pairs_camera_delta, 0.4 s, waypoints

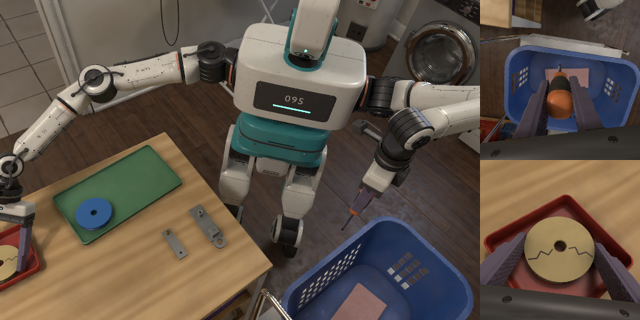R -623 265 959, -17 98 12, -99 -17 2, 99. L 287 99 871, -8 60 79, 58 -61 53, 29. Base. Camera 999, 9 -60 -79

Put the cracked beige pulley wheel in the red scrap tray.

R: rotation rx=-0.1 ry=-0.1 rz=+0.0 grip=+11 | L: position x=+0 y=+0 z=+0 grip=-29 | base forward=+0 left=+0 turn_left=+0.0
